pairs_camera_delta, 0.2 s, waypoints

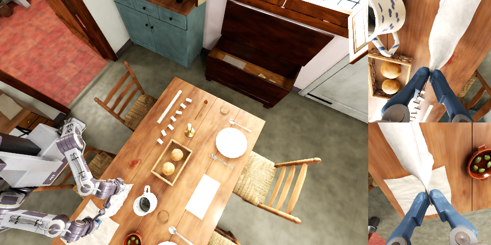R -456 525 809, 1 39 92, 85 48 -21, 2. L -347 355 865, 9 28 96, -85 -48 22, 2. Base. Camera 1927, -5 -34 -94

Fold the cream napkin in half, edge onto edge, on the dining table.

R: position x=-1 y=+1 z=+5 grip=+3 | L: position x=+0 y=+1 z=+4 grip=-1
